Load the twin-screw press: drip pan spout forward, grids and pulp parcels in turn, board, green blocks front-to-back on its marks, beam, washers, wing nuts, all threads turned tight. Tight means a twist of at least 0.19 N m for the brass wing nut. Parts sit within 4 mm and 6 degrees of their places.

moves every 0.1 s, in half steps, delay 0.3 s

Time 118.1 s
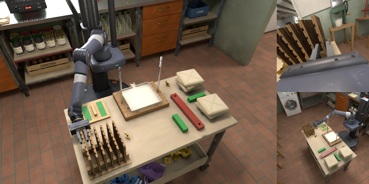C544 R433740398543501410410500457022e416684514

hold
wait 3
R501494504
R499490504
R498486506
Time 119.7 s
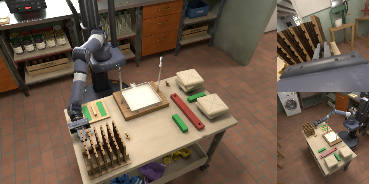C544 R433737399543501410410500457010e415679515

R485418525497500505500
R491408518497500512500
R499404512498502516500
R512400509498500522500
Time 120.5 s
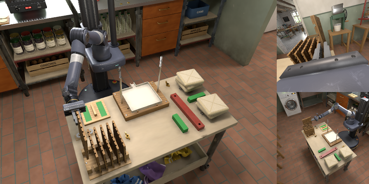C544 R431705406542507409411485458010e417649529

R575426528494488538500
R585436532494488538500
R588444535492490537500
R591452540493492535500
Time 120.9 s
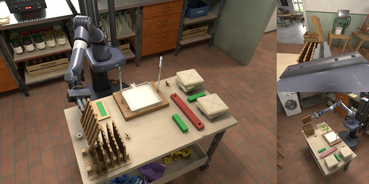C544 R445686410545515412421460453010e424637538

R592458545493492533500
R593468547494496531500
R589478548494500530500
R582486550493502525500
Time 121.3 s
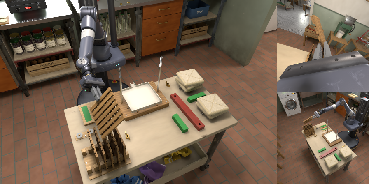C544 R464675418545524414439438451010e432628548

R576494551493502521500
R573504554493504521500
R575512561491506520500
R571522568489508520500
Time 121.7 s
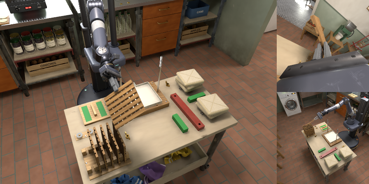C544 R483671428539530413454424454010e440623557

R564534571485508517500
R557542573483506516500
R545552574485504517500
R535562573486504515500
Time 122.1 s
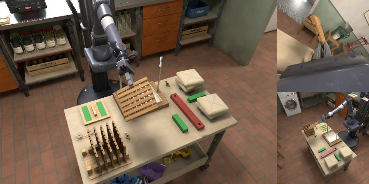C544 R499676442529528409464414462010e448621564

R524568573486502515500
R516574574486500515500
R507576576486498515500
R503576577488494515500
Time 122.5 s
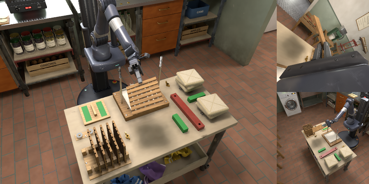C544 R509688459523521405474407474010e456622566

R496574578488492513500
R491574580489490512500
R487572581491488512500
R481566582493488511500
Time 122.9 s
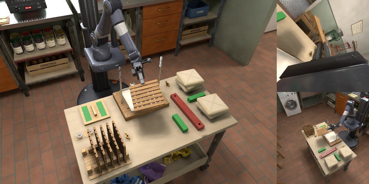C544 R511705476524514404486403483010e465627565

R474564584494488509500
R468560585494486509500
R464554582496486507500
R468550568497488505500
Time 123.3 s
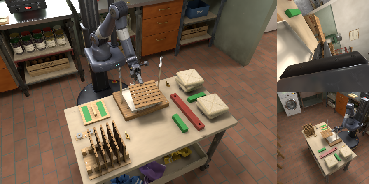C544 R508721494532510406495401488010e475634562

R474546553498488506500
R482538530499492504500
R488532513
R495524503
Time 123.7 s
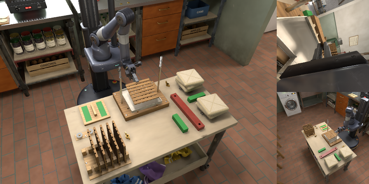C544 R501733511542509410502400491010e484645558

R499516498500500500500
hold
hold
R498498499
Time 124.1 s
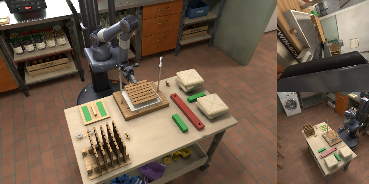C544 R500740514544510411503400491010e487651555

hold
hold
R496500499
R494500498498500499500
R496498499
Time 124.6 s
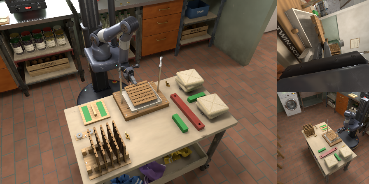C544 R500740514544510411504401490010e487651555

hold
hold
R498502499
R498508499
R498514499500500500500
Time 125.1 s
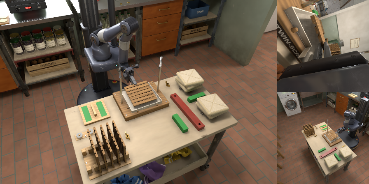C544 R499741513544510411504401491010e487652554

R498520499
R498518499
R500510500
R499504502
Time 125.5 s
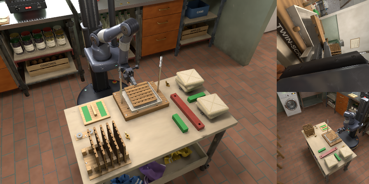C544 R499743513544511411504401490010e488656553

hold
hold
hold
R498498499502500501510
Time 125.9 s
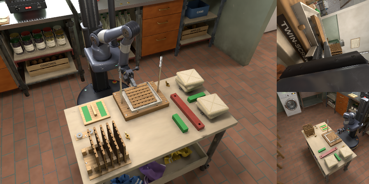C544 R499746513544510411504401491010e490658552

hold
hold
hold
hold
hold
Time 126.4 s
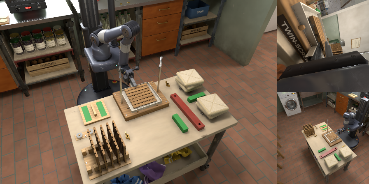C544 R499746513544511411504401490020e489657552

R498500499505500503500
R498500499514502508500
R498500499524502510500
R498500499529500514500
R498502499533500515500
R498502499535500515500
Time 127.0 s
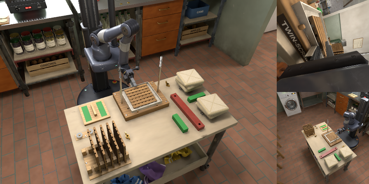C544 R500746513542519411508402482020e485650555

R499502498535500515500
R498502499533500517500
R497502503531500514500
R496500507528500511500
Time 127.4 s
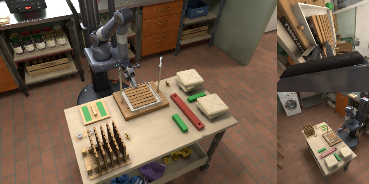C544 R499747512538545419519411459020e473634562

R492496514518500509500
R490488522
R488484524
R489484518
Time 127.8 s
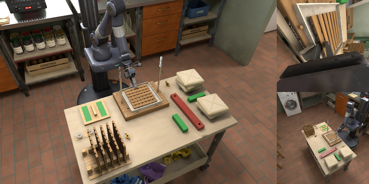C544 R499747513532565431528424441020e465626567

R494490509
hold
hold
R499496504500498500520
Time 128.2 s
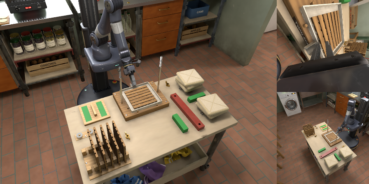C544 R497744517532566432528425440020e462623571

R500490508
R508482517501498498500
R519476522499498496500
R537470526495498495500
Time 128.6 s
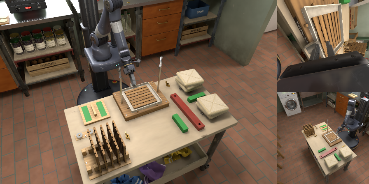C544 R497743518532566433529425440034e462622572

R555466527494498492500
R578466527492498492500
R594468527488498489500
R606470530487500488500
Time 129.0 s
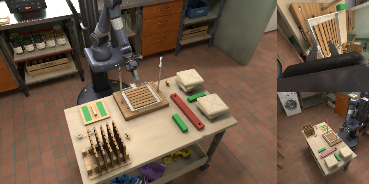C544 R505737524536563431527423443040e461619579

R609470533486504490500
R611470535486506492500
R610470537487506495500
R610472537488508497500
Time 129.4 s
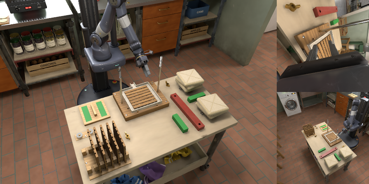C544 R531729531540552424519415451040e471622587

R608474537492508498500
R609480535496508499500
R612482531498510499500
R612488529500508500500
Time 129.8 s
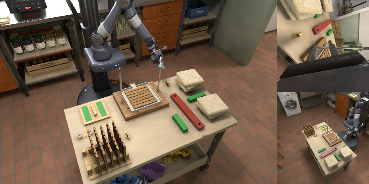C544 R553724539536546419515411456040e482628594

R611490527502506501500
R599494518501502502500
R584496510
R558498501499498502500
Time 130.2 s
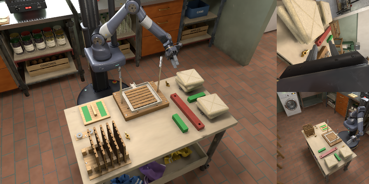C544 R577722546530546417513411455040e495639598

R539500494
R521502489
R507502489
R500500494
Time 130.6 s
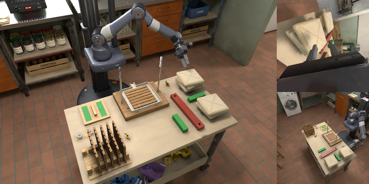C544 R591722546529547417515412455040e502649599

hold
hold
R504498486
R510500470
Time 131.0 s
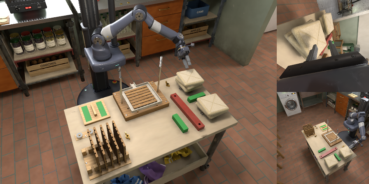C544 R593723545529547417515412455040e503650598

R517504444498500501500
R525506422
R531506407
R532508403
R530512411
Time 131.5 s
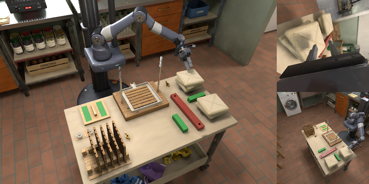C544 R596723536529547416516412456040e506656592

R524516426
R515520450
R506522479
R496516507
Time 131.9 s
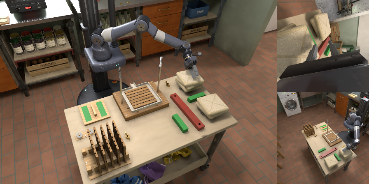C544 R603726516529547416516412456040e510668582

R489508526
R486502538
R486500540
R488500532
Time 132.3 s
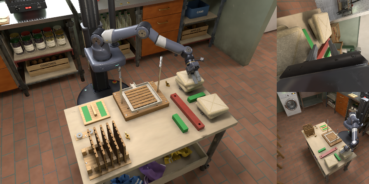C544 R604731512529547416516412456040e511670582

R491500520
hold
hold
hold
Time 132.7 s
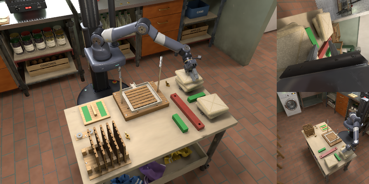C544 R602731519529546416516411456039e510666585

R498492499
R498482501
R493472513498500499500
R486468531496500499500
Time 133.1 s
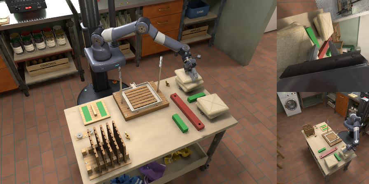C544 R602730520529547416516411456040e510666585

R476476562494500498500
R468486585490500497500
R464492600489500495500
R463496602491500496500
